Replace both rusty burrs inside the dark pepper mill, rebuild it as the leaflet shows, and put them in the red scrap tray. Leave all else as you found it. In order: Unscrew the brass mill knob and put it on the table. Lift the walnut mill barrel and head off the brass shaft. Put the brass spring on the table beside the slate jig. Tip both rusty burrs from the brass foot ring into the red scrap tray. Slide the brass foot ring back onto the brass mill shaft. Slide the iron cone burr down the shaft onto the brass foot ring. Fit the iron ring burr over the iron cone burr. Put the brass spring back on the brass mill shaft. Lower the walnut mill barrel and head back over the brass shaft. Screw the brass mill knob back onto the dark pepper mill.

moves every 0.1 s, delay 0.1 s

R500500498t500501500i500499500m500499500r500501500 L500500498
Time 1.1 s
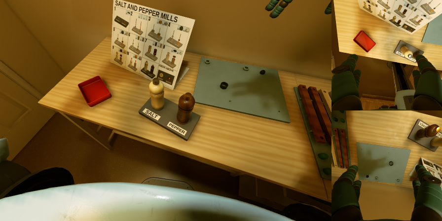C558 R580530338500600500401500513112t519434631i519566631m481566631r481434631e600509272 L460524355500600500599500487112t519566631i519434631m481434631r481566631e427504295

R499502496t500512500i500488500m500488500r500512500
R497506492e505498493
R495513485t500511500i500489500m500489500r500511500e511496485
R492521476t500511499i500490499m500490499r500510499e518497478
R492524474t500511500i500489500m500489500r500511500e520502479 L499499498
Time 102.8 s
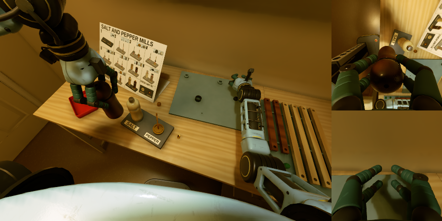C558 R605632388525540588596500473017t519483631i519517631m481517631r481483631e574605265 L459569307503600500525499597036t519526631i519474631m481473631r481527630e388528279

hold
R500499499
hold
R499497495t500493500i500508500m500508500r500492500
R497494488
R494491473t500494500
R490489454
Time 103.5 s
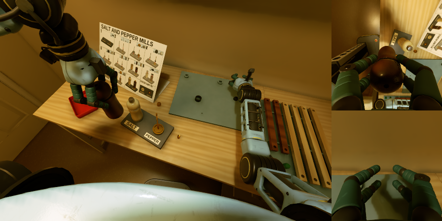C558 R605631386525540588596500473029t519477631i519523631m481523631r481477631e573607261 L459569307503600500525499597036t519526631i519474631m481473631r481527630e388528279

R487493440e491523444
R485500434e490520437
R487507441
R490510455
R495508472
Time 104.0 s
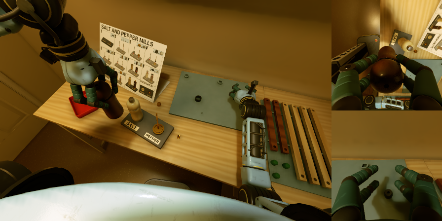C558 R599630362525540588596500473033t519476631i519525631m481525631r481475631e568615238 L459569307503600500525499597036t519526631i519474631m481473631r481527630e388529279

R498505486
hold
hold
hold
hold
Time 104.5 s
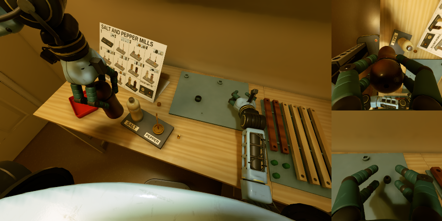C558 R598632357525540588596500473033t519476631i519525631m481525631r481475631e567616234 L459570308503600500525499597036t519526631i519474631m481473631r481527630e388528279

R502505505
R504511511
R506517515
R506518516
R505517513
R504514509
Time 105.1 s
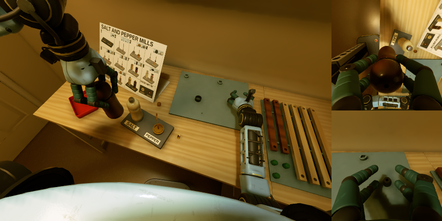C558 R600638362525540588596500473033t519476631i519525631m481525631r481475631e568615240 L459570308503600500525499597036t519526631i519474631m481473631r481527630e388528279

R502508505
hold
hold
Rr500500501
hold
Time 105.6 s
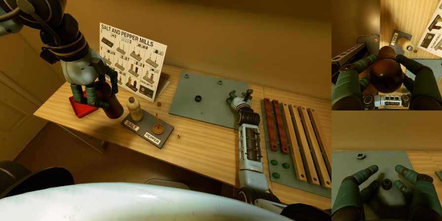C558 R601640365525540588596500473033t519476631i519525631m481525631r481476631e569615242 L460570308503600500525499597036t519526631i519474631m481473631r481527630e388528279

Rt500505500i500495500m500496501r500504501
Rr500505500
Rt500505500i500495500r500505500
Rt500504500i500495500m500494500r500506500
Rt500502500i500498500m500496499r500503499
Rt500504499i500495499m500492498r500506498
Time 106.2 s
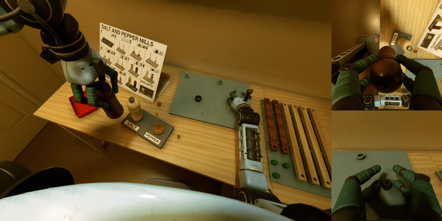C558 R601640365525540588596500473022t519481631i519519631m481523632r481480631e569615242 L460570308503600500525499597036t519526631i519474631m481473631r481527630e388529280

Rt500504499i500495499r500506498
hold
Rt500498501i500501501m500497500r500500501
Rm500496500
hold
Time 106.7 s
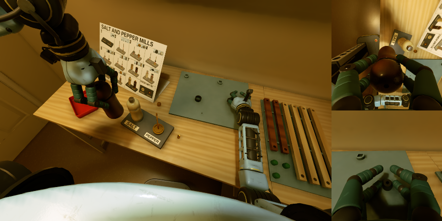C558 R601640365525540588596500473014t519484631i519515631m481520631r481483631e569615242 L460570308503600500525499597036t519526631i519474631m481473631r481527630e388528279

Rm500495499
R500500499i500501500
R500493499m500494499
R500485499
R500477499m500494499
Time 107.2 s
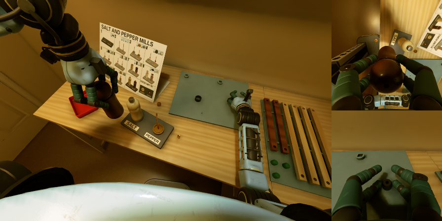C558 R601639365525540588596500473018t519483631i519517631m481518631r481481632e569615242 L459570308503600500525499597036t519526631i519474631m481473631r481527630e388528279

R500476498r500503500
R500482498r500504499
hold
hold
Rm500496498r500505498
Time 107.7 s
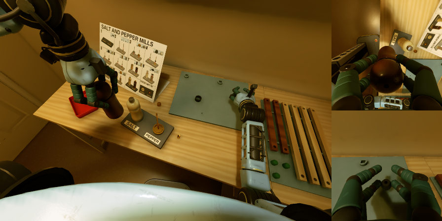C558 R601632364525540588596500473018t519483631i519517631m481517632r481480632e569615242 L459569307503600500525499597036t519526631i519474631m481473631r481527630e388528279

Rr500506498
R499499499e504500500
R494495496500497500500r500506498e507500496
R486490493500494500500r500506498e510500490
R473482486500488500500
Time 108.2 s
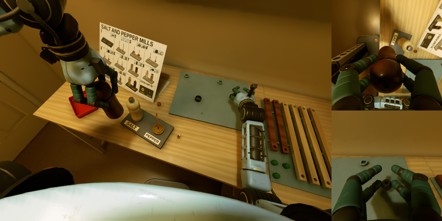C558 R599631364523540588597500474018t519483631i519517631m481518631r481482631e571615240 L459569307503600500525499597036t519526631i519474631m481473631r481527630e388528279

R459474480500482500500r500506498
R447469475500477500500r500506498
R441467473500474500500
R438468472500473500500m500494498r500507498
R437469472500472500500e535489486
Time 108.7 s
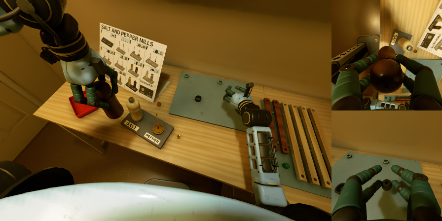C558 R579619355498541591600499503018t519483631i519517631m481518631r481482631e581613229 L459570307503600500525499597036t519526631i519474631m481473631r481527630e388529279

R435470472500471501500e535487492
R435471471500471501500
R434473471500471501500m500493498
R434474470500471500500
R434476470500470500500 Li501515496m501520493r501480494
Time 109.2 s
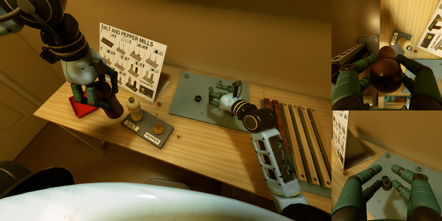C558 R553608344465541584592500539018t519483631i519517631m481518631r481483631e590610227 L459570308503600500525499597036t519526631i519474631m481473631r481527630e388529279

R433478470500470500500
R433480470500470501500m500492498
R433481470500470501500
R432483470500470501500
R432485470500469500500
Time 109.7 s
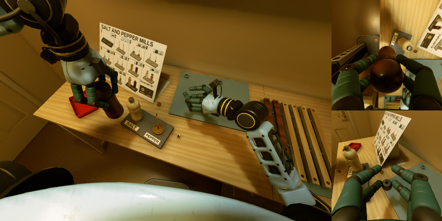C558 R520598330430541559565500576018t519483631i519517631m481518631r481483631e594607239 L459570308503600500525499597036t519526631i519474631m481474630r481527630e388528279

R434487471500470500500
R438489472500472500500
R451492478500478501500m500492497
R466495483500484501500
R482497490m500491497r500507499
